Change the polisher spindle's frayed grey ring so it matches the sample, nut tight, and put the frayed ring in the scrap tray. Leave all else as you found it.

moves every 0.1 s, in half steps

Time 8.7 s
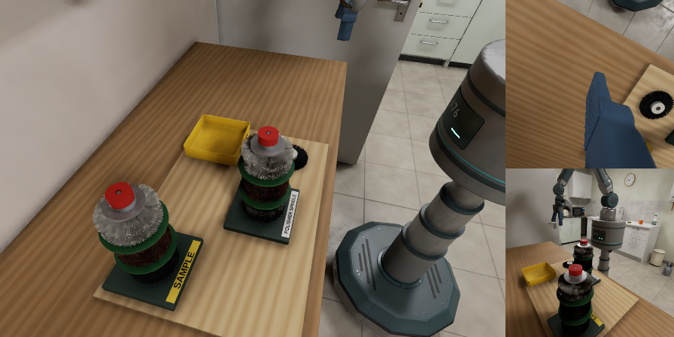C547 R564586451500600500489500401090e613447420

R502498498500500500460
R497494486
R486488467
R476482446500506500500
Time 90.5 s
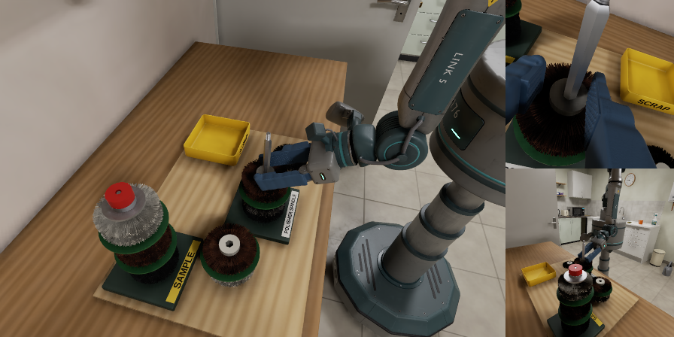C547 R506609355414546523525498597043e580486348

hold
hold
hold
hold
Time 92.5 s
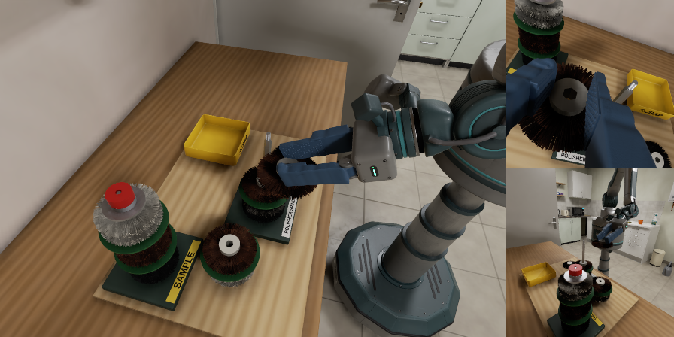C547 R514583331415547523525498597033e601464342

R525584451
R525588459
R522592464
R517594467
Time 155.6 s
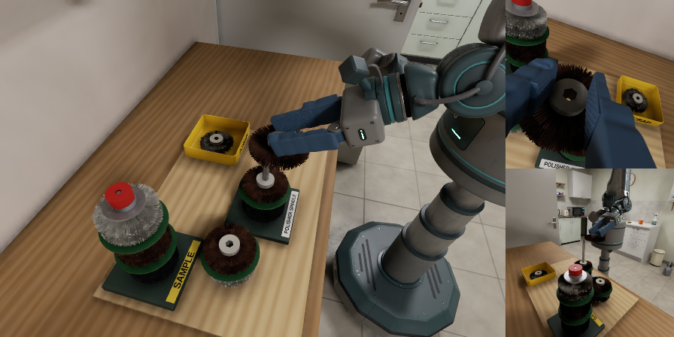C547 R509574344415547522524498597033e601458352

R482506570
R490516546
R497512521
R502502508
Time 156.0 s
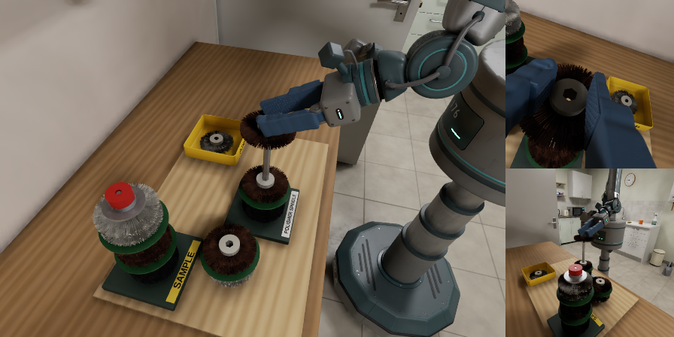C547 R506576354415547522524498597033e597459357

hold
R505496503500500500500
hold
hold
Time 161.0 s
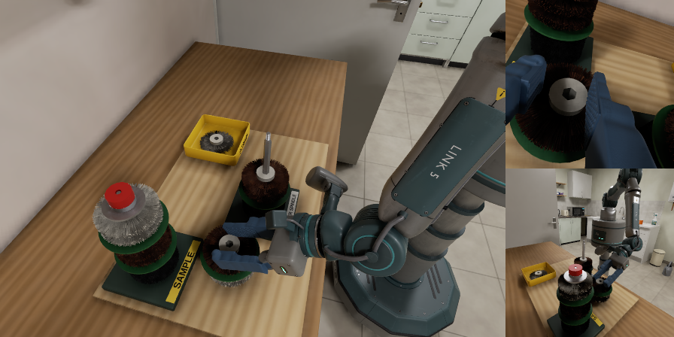C547 R490618319417547530533498594040e583506329

hold
hold
R503492503
R504474505500500500493
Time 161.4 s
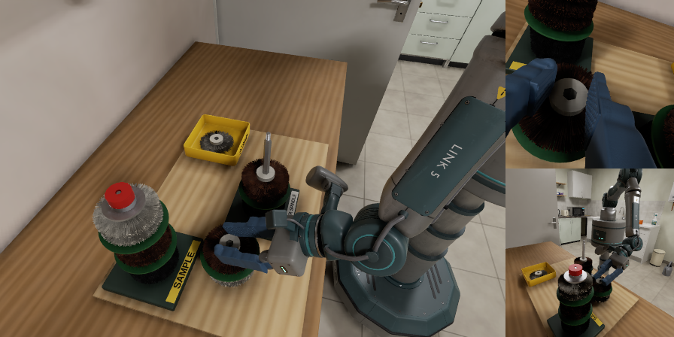C547 R490617319417547530533498594033e584505330

R505450509
R508424516500498500504
R511406526500496500500
R514398536500496500500
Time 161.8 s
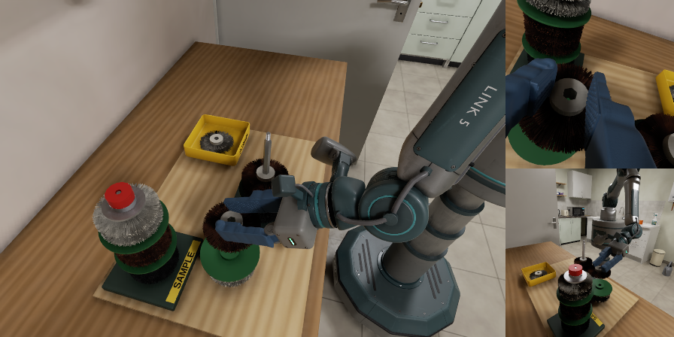C547 R492600323416547528530498595033e586492334

R518400543500496500500
R521404548500496500500
R522410554500496500500
R528420565500496500500
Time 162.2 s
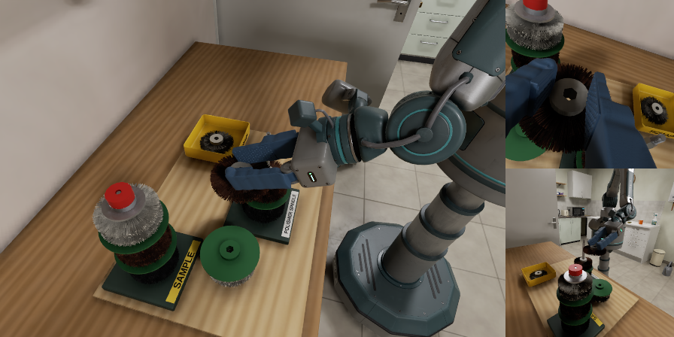C547 R495583332415547525527498596033e593472344

R535434576
R540458585500498500500
R542484586500498500500
R535506568
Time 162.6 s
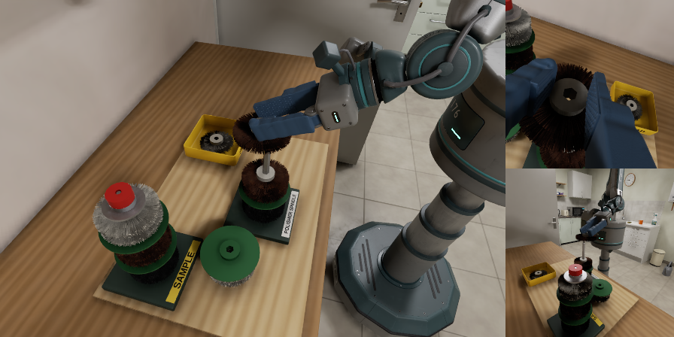C547 R503574349415548522524498597033e598459356

R525516543
R513514520
hold
hold
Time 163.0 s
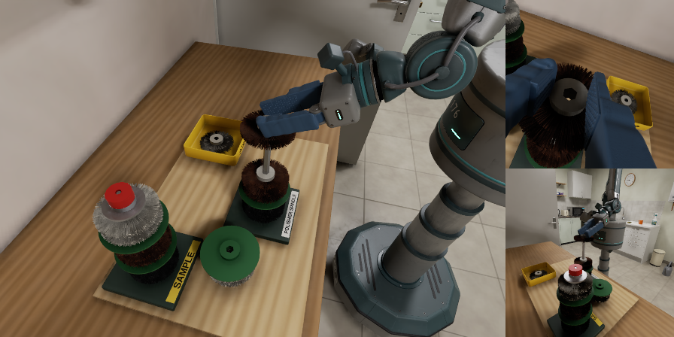C547 R506577354415547523525498597033e597459357

hold
hold
R503512503
R503528503
R503538503500500502500
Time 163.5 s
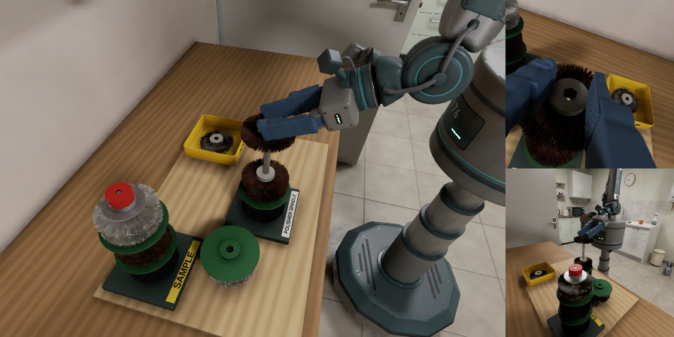C547 R506580355415547523525498597033e595462357

R502542501
R504550501
R502558501
R502566501
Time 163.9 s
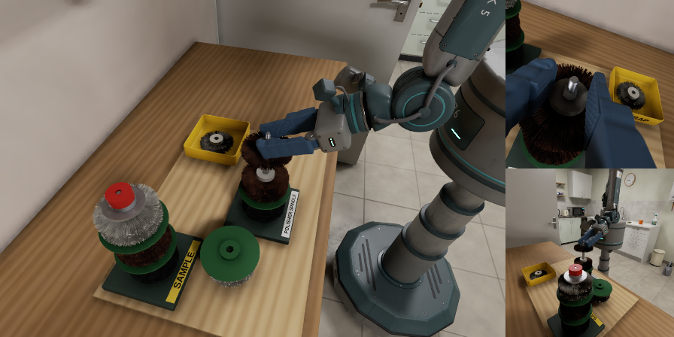C547 R506589355415547523525498597033e589471353

R502568501
R503554503
R503534503
R503514503
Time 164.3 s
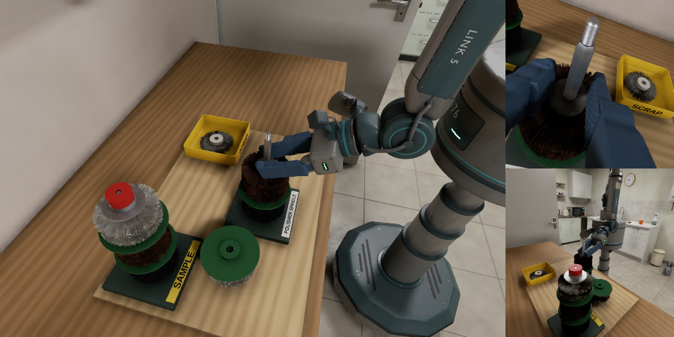C547 R506603355415547523525498597033e582481350

hold
hold
R502500501500500500510
hold
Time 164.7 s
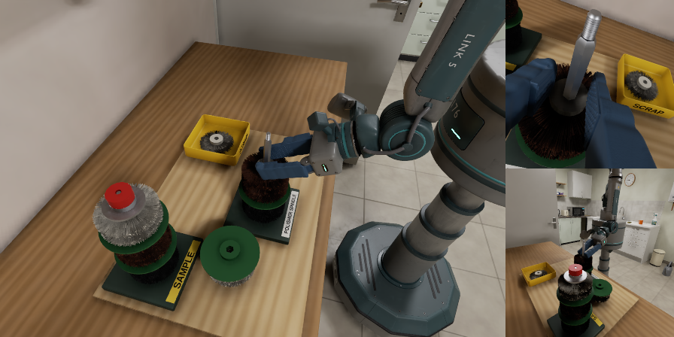C547 R506604355414546523525498597033e582481350

hold
hold
R507490502
R513476503
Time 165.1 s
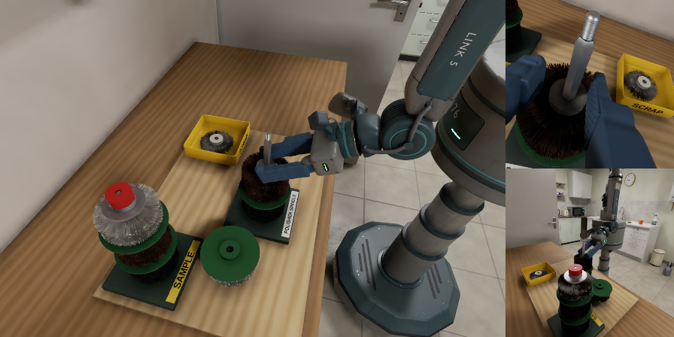C547 R507603355414547523525498597043e583481350

R527464502
R543460498
R543468483500502500500
R532480463
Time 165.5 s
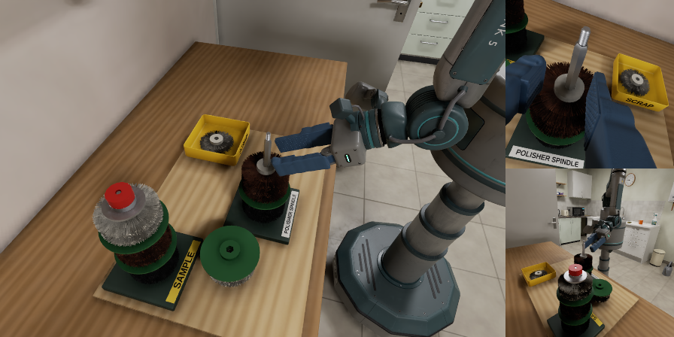C547 R514596353415547523525498597043e588474348

R513494443500504500500
R492508426500504500500
R475522420500506500500
R463532423500506500500
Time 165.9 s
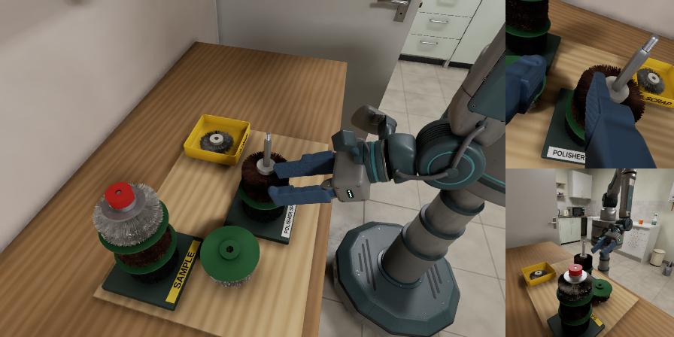C547 R513598338415547526528498596043e592478338

R455540430500504500500
R450546438498504501500
R446552448
R446558457500502500500
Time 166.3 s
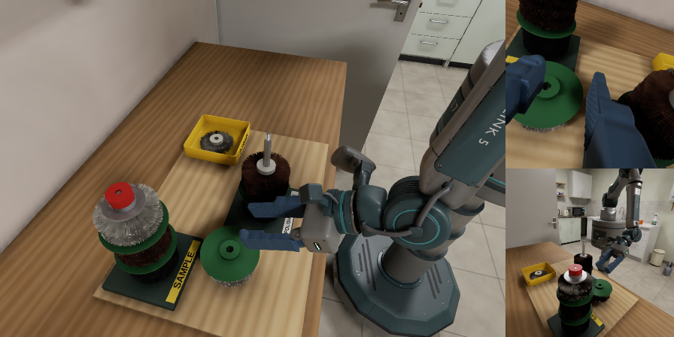C547 R500611323417547530533498595043e588493331

R452554469
R465544484
R480526496
hold
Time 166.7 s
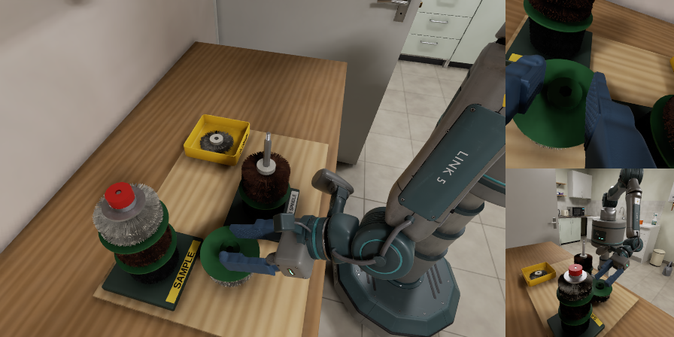C547 R493619319417547531533497594043e584506328

R501498502
hold
hold
R497504503
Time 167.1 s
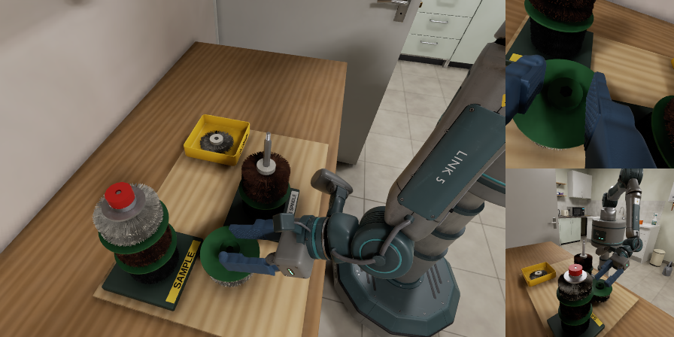C547 R493619319417547530533498594043e584506329

R491512503
R488514502
R490512501
hold
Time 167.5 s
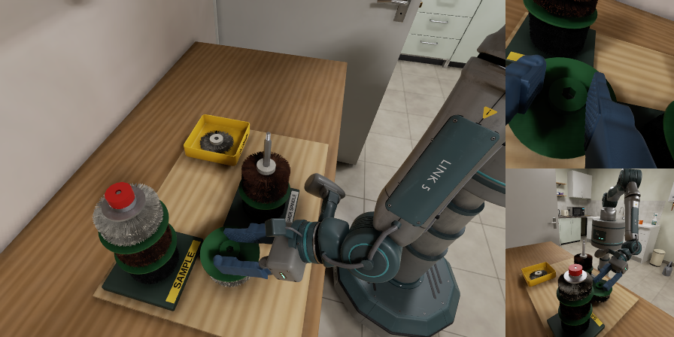C547 R490623319417547530533497594043e583510329

R501498502
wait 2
R501498502498500501485
hold
R503498503500500500500
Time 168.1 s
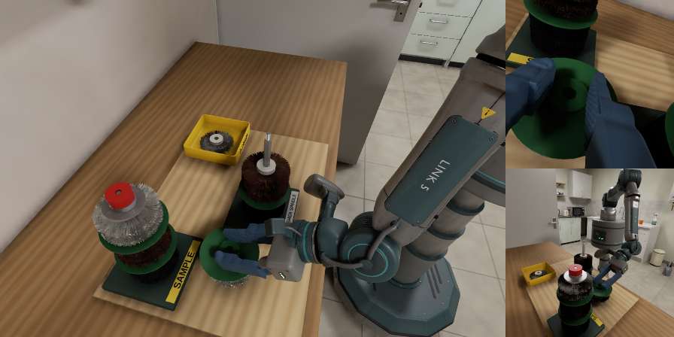C547 R490623319417547530533498594033e582510329

hold
R503484503
R504462505500500500493
R504430511500500500504
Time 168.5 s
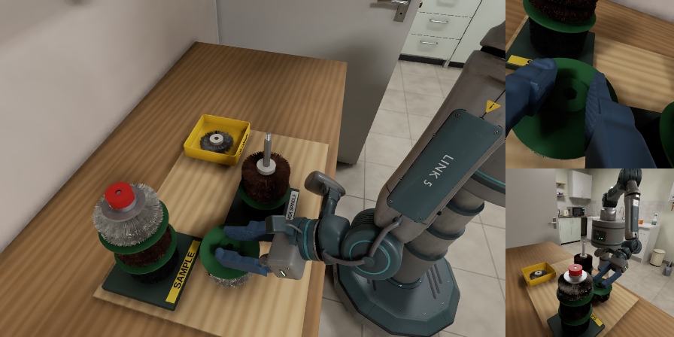C547 R490621319417547530533498595033e583507329

R509406520500498500500
R512394530500496500500
R514392536500496500500
R517394541500496500500
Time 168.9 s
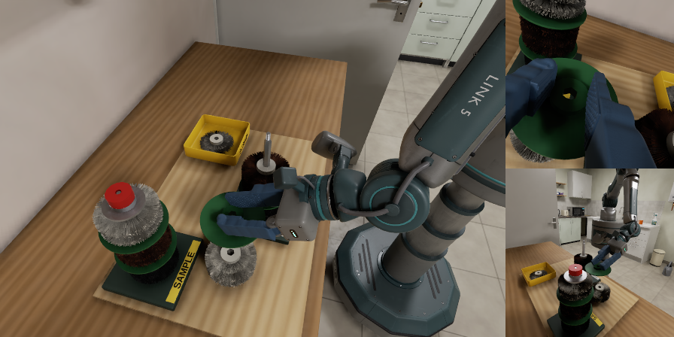C547 R492599325416547527530498595033e587487336

R520398546500496500500
R525408559500496500500
R532420570501496502500
R541442582
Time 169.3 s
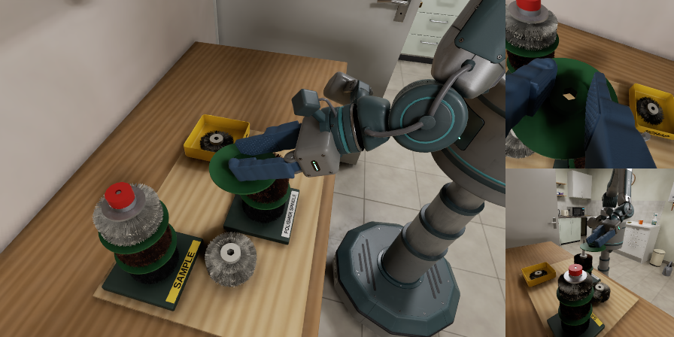C547 R497579337415547524526498597033e594467348

R547468589500498500500
R543494580
R531516560
R519520535
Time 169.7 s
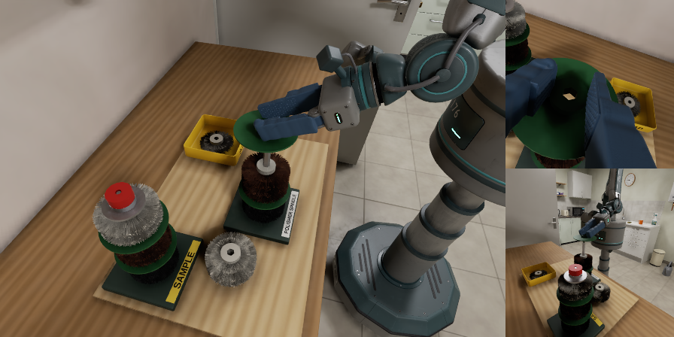C547 R506577353415547522524498597033e597460356

R509510512
hold
hold
hold
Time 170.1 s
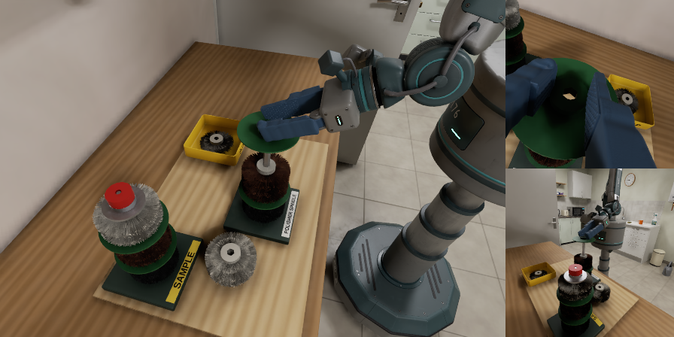C547 R507579354415547523525498597033e596461357

hold
R503514503
R503532503500502500500
R500542502
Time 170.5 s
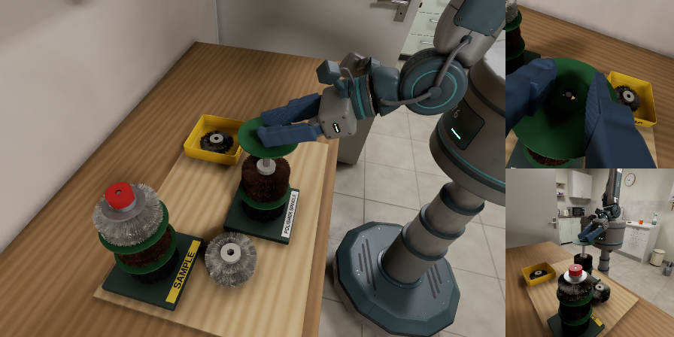C547 R507584355415547524526498597033e594464355

R502548500
R502558501
R503566503
R503556503
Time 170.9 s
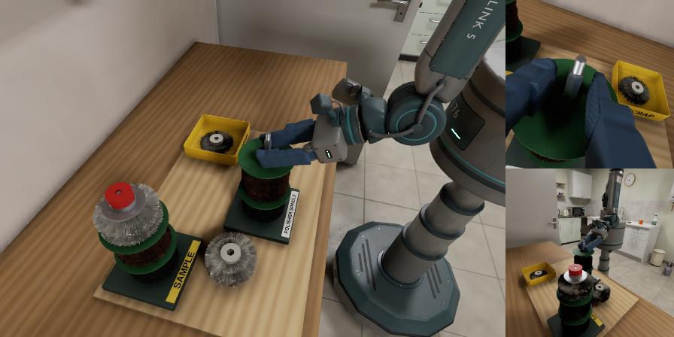C547 R507595355415547524526498597033e586474351

R502538501
R502518501
hold
hold
R502500501500500500510
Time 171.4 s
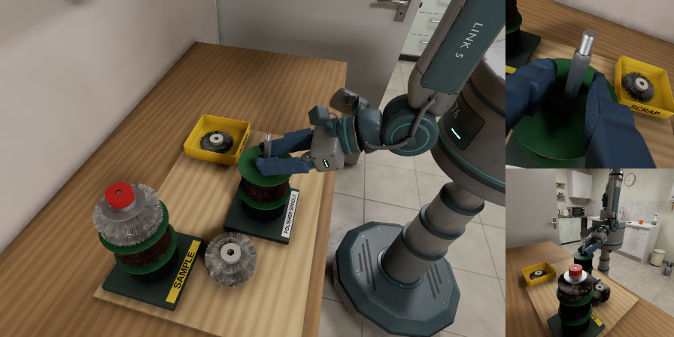C547 R506601355415547524526498597033e584479350

hold
hold
hold
hold
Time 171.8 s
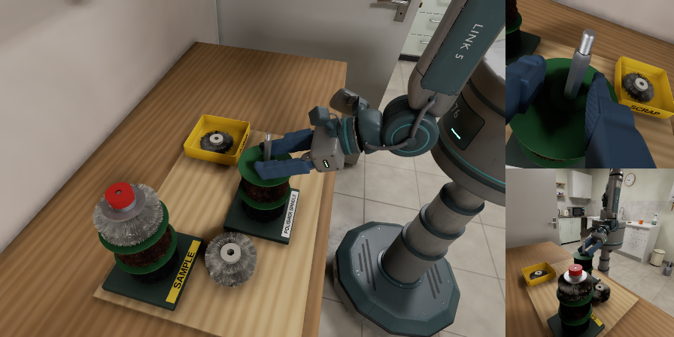C547 R506601355415546524526498597043e584479350

hold
R507490502
R516474504
R529462501
R544460493500502500500
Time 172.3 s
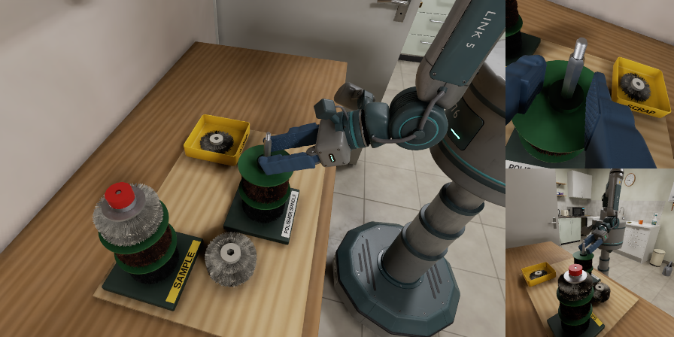C547 R508598355415547524526498597043e587475350

R544468477
R531482453500502500500
R509498432500502500500
R488514416500504500500
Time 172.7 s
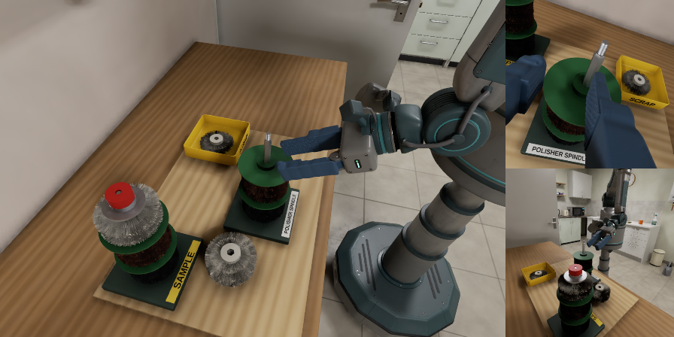C547 R516593347415547525527498596043e593472343

R471528415500504500500
R461540420500504500500
R455550430498504501500
R450560440498504501500
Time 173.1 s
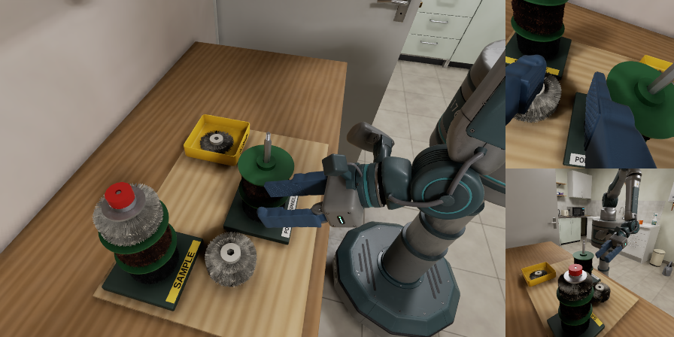C547 R508600329416547528531497595043e591485333

R448568456
R448574469500500500500
R454568484500500500500
R466554494
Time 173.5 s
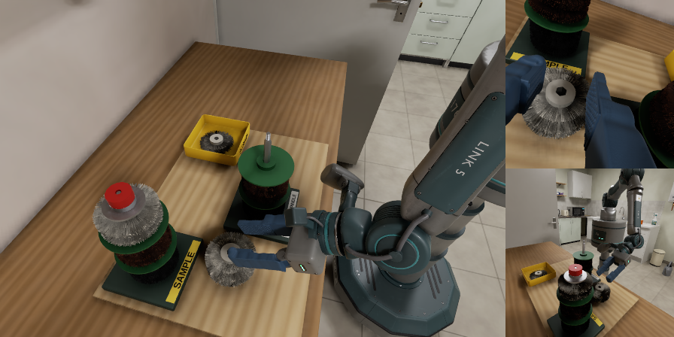C547 R497616319417547531533497594043e585504328

R480532503
R493510504
hold
hold
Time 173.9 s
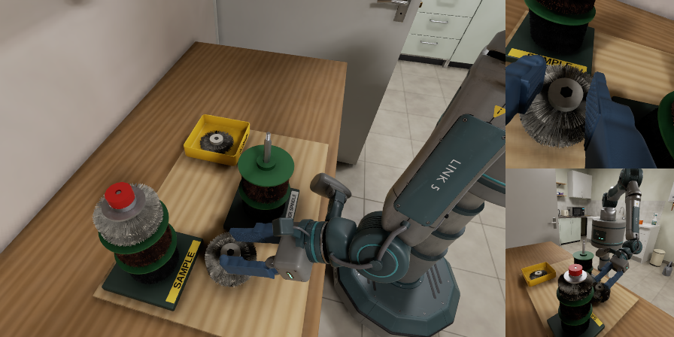C547 R493622319417547530533497594043e584509328

hold
R495506504
R491512503
R491514503
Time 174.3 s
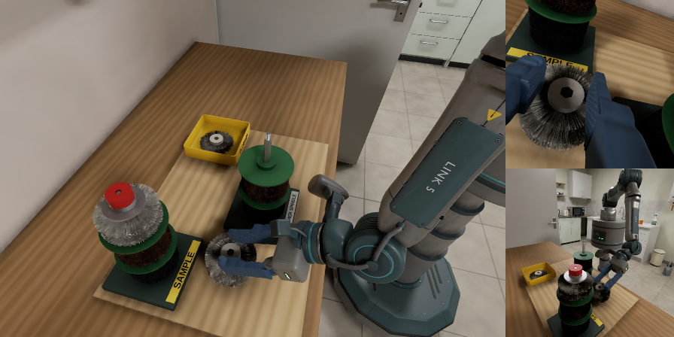C547 R492624319417547530533497594043e583511328

R492512503
R496506501
hold
hold
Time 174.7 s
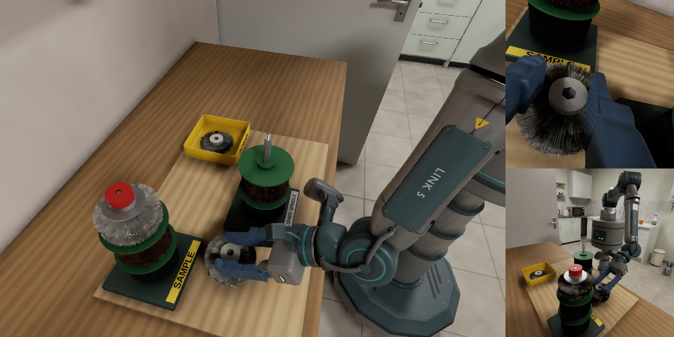C547 R490626319417547530533497594043e582513328

hold
R501498504498500501485
hold
hold
hold
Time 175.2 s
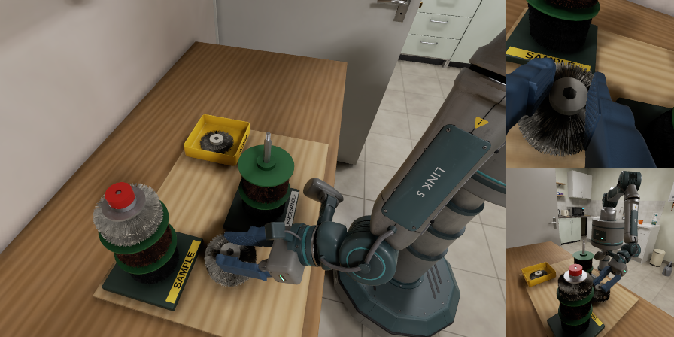C547 R490626319417547530533498594033e582513329

R503498501
hold
R503486503500500500493
R504466505
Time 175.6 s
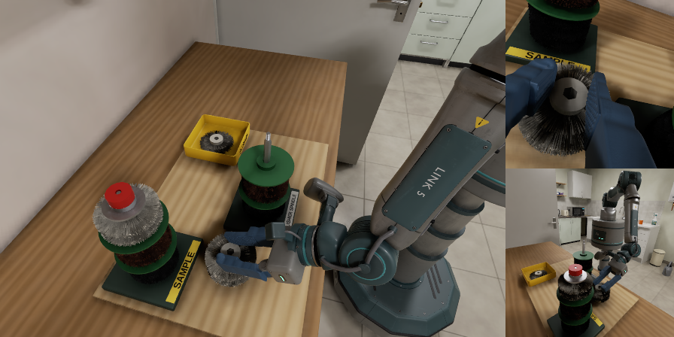C547 R490626319417547530533498594033e582512329

R503438509500500500504
R506416517
R508402525500498500500
R509400528500496500500
